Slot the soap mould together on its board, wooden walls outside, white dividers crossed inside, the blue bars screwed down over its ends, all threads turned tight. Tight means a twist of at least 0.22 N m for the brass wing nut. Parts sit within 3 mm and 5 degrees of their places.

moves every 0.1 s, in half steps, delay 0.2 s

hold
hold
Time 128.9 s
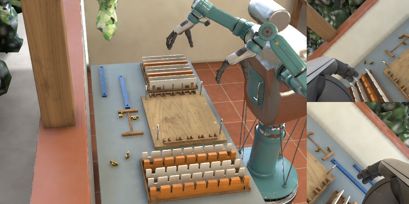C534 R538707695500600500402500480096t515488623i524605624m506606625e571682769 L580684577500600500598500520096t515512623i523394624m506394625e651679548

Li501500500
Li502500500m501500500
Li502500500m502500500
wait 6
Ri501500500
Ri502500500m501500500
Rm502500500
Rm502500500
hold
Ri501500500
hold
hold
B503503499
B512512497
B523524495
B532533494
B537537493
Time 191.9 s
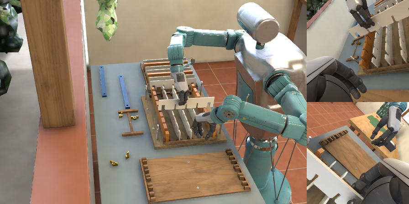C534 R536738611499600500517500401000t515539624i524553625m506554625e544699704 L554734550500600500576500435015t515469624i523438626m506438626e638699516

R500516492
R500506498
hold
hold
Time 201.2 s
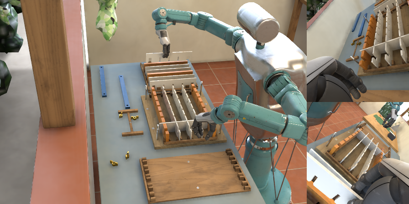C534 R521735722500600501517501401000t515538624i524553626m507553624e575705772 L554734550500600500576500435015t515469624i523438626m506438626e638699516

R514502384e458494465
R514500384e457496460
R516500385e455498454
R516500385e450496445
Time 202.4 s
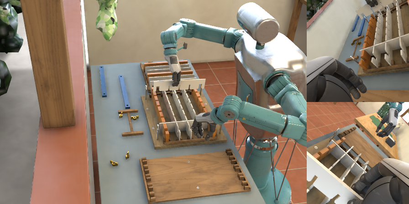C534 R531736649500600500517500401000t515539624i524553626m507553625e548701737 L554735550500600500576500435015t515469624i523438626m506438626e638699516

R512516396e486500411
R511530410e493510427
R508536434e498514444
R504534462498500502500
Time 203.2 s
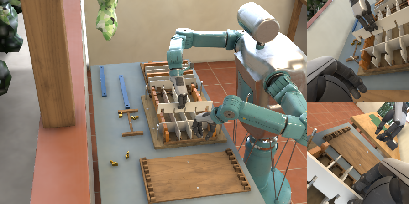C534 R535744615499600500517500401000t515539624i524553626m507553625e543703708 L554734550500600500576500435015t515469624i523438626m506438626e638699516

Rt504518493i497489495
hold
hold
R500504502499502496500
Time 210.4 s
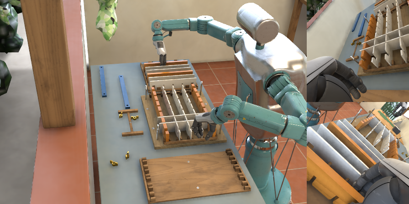C534 R517764749500600500517500401010t515533624i524558625m506559625e579711774 L554734550500600500576500435015t515469624i523438626m506438626e638700516

Rt503525490i497487495
Rt503524490
R500500502
Ri498486495
R500500502
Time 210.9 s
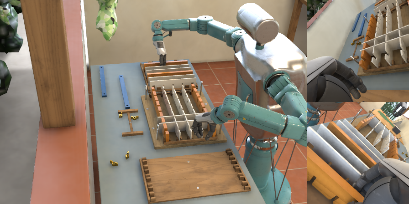C534 R517764749500600500516500401008t515535624i523558625m506558625e579711774 L554734550500600500576500435015t515469624i523438626m506438626e638700516

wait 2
R500490502
R500476502
R500448502
R500424498 L500498500
R504408482
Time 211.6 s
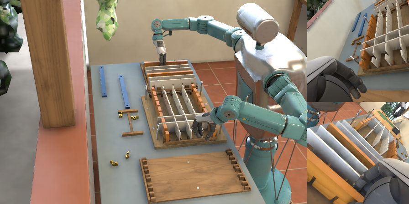C534 R517762750500600499516499401008t515535624i524558626m506558625e579711775 L554734550500600500576500435015t515469624i523438626m506438626e638700516

R506406464
R509422439
R512444417e489484494
R513466399e491486494
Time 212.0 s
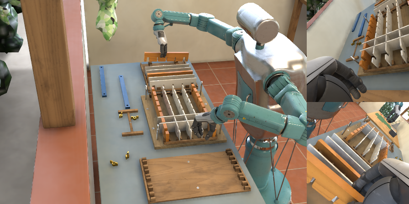C534 R518742745500600500516500401008t515535624i524558626m506558625e579706774 L554734550500600500576500435015t515469624i523438626m506438626e638699516

R515484391
R516496387
R514498384
R516500385500500502500
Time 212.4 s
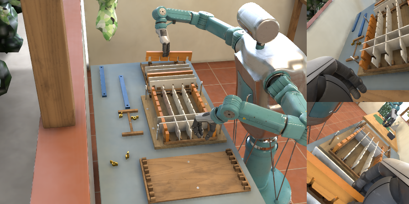C534 R521736723500600500516500401008t515535624i524558626m506558625e575705772 L554734550500600500576500435015t515469624i523438626m506438626e638699516

R516500385
R517500383e457496462
R515500382e456494458
R514500384e453494451
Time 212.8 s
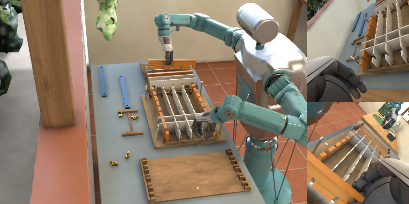C534 R524736702499600501516501401008t515535624i524558626m506558625e570705768 L554734550500600500576500435015t515469624i523438626m506438626e638699516

R516500385e449496442
R516500385e450496436
R514500384e452494428
R516498385498500502500t502523491i497485494m500489495e455492423
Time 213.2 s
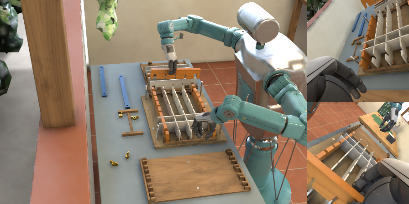C534 R527736678499600501516501401008t515535624i524558626m506558625e559704757 L554734550500600500576500435015t515469624i523438626m506438626e638699516

R516498385e458490418
R514500384e463490414
R514500384e467488405 L500500500
R516500385e474488402
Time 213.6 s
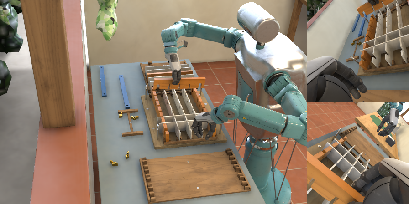C534 R531736653499600501517501401008t515535624i524557626m507558625e550702741 L554734550500600500576500435015t515469624i523438626m506438626e638699516

R516500385e480490400
R514498386e489492399
R514500386e496490395
R514502386500500502500
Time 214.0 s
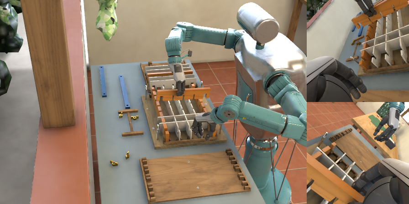C534 R535736626499600501517501401008t515534624i524557626m507558625e543699715 L554734550500600500576500435015t515469624i523438626m506438626e638699516

R515508389
R513520401
R509534418498500502500
R505536448
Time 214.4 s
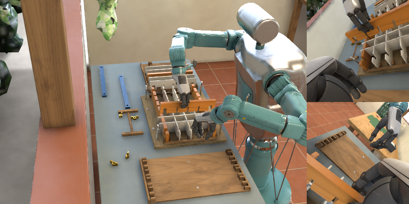C534 R538737602499600501517501401008t515534624i524557626m507558625e545699692 L554734550500600500576500435015t515469624i523438626m506438626e638699516

R501532474
R498518489
hold
hold
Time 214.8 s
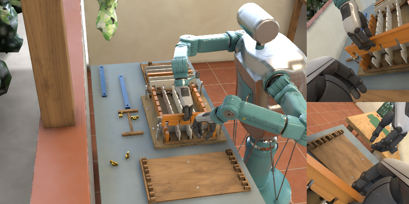C534 R539744592498600500517501401008t515534624i524557626m507558625e547703685 L554734550500600500576500435015t515469624i523438626m506438626e638699516

hold
R500502502499504496500t504524490
R498506500500506492500
R498512500500508490500e500504500
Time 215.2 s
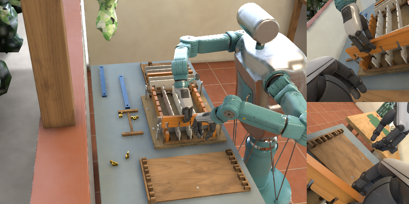C534 R539744592499600500516500401008t515534624i524557626m507558625e547703685 L554734550500600500576500435015t515469624i523438626m506438626e638699516

R498518500500506492500e500508500
R498528500499504494500e500514502
R500536500
R500536500
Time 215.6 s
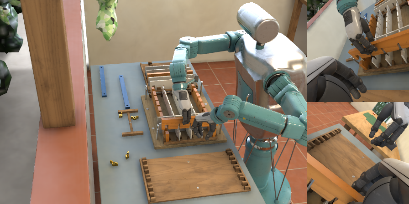C534 R539748592505600499511499401008t515534624i524557626m507558625e547705685 L554734550500600500576500435015t515469624i523438626m506438626e638699516

R500532500
R500534500
R500534500
R500532500
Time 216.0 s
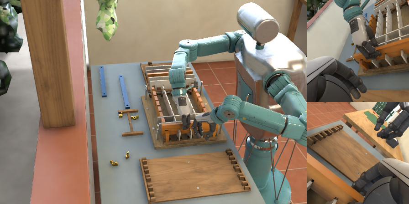C534 R539755592505600499511499401008t515534624i524557626m507558625e547708685 L554734550500600500576500435015t515469624i523438626m506438626e638699516

R500526500
hold
R500504500
hold
